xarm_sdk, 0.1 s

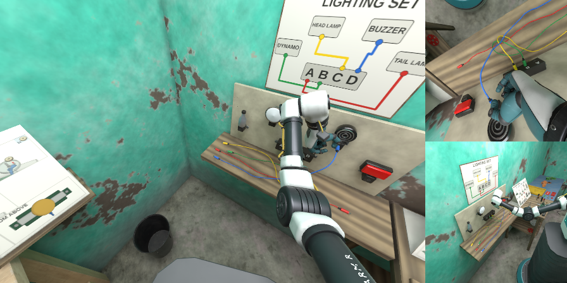R 593 -323 218, 7 -90 -42, 12 43 -89, 10, tips 18 30 107, 18 64 108, 7 44 74, -10 40 66, -22 39 60. Base. Head 13 41. Camera 94 16 648, 71 17 -68, 22 -98 -1
arm.set_servo_cartesian([592.9, -322.9, 218.3, -115.3, 8.3, -179.3])
arm.set_gripper_position(85)
arm.move_thumb(17.6, 29.5, 106.6)
arm.move_index(17.9, 64.4, 108.2)
arm.move_middle(6.5, 43.9, 74.0)
arm.move_ring(-9.7, 39.9, 65.6)
arm.move_little(-21.5, 38.9, 59.6)
base.move(0.0, 0.0, 0.0)
head.move(12.5, 40.9)

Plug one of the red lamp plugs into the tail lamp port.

arm.set_servo_cartesian([586.9, -324.6, 216.3, -115.3, 10.2, -181.3])
arm.set_gripper_position(86)
arm.move_thumb(17.6, 29.4, 106.6)
arm.move_index(17.9, 64.3, 108.2)
arm.move_middle(6.5, 44.0, 74.2)
arm.move_ring(-9.8, 39.8, 65.6)
head.move(12.5, 41.0)
